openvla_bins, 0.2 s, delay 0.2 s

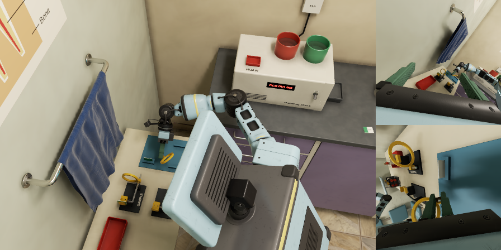R -124 139 1578, -15 97 21, -2 -21 98, 14. L -276 554 947, -33 -73 60, 89 -45 -7, 110. Base. Camera 1426, -2 -57 -82

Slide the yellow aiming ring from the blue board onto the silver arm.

136 135 124 121 171 135 0 128 128 128 128 128 128 255 128 128 128
